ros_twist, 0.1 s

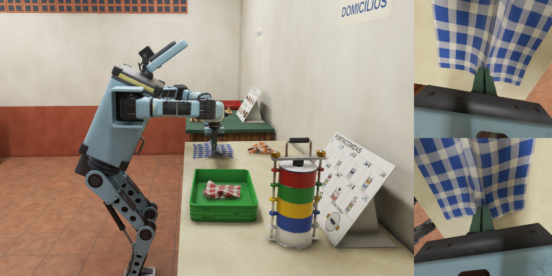R 471 55 51, 0 1 -100, 100 -6 0, 2. L 487 277 52, 0 0 -100, -100 7 0, 2. Base. Camera 264 -1730 580, 9 96 -25, 100 -9 0

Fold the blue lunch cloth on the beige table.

right_twist: {linear: {x: -0.002, y: -0.001, z: 0.030}, angular: {x: 0.00, y: 0.00, z: 0.00}}
right_gripper: {position: 0.001}
left_twist: {linear: {x: 0.001, y: -0.001, z: 0.031}, angular: {x: 0.00, y: 0.00, z: 0.00}}
left_gripper: {position: 0.000}
cmd_vel: {linear: {x: 0.000, y: 0.000}, angular: {z: 0.00}}
